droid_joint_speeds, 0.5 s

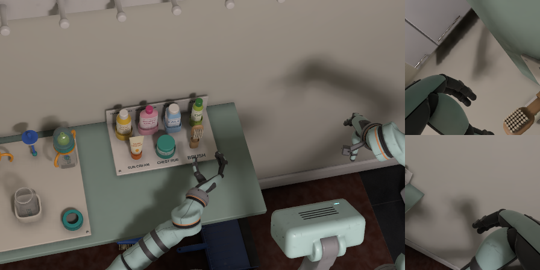R joints 144 73 -77 110 -118 115 -149, 464 -135 361, 0 0 -100, 100 0 0, 81, tips 13 -10 103, 18 89 104, 3 90 105. L joints 17 52 -13 143 11 -44 -27, 512 204 123, 98 22 -1, -22 98 -3, 52, tips 12 -7 105, 17 -71 105, 3 -71 105. Torso joints 137. Base. Camera -267 387 1682, 48 -10 -87, 0 -99 11

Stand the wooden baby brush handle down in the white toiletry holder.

done
